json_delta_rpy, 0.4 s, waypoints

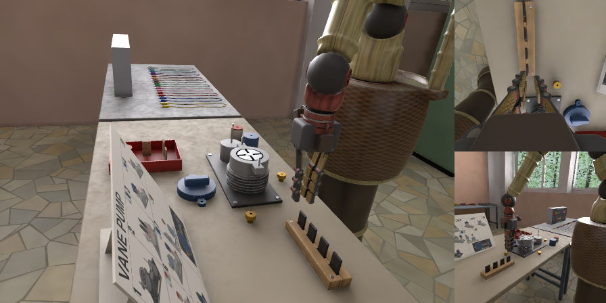R 554 233 115, 0 -1 -100, 96 -29 1, 18. Base. Camera 1084 655 515, -53 -73 -43, -83 56 7

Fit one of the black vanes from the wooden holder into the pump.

{"arm": {"position": {"x": -3.3, "y": 14.9, "z": -7.8}, "rotation": {"roll": 0.9, "pitch": -0.2, "yaw": 0.0}}, "base": {"forward": 0.0, "left": -0.2, "turn_left": 0.0}}
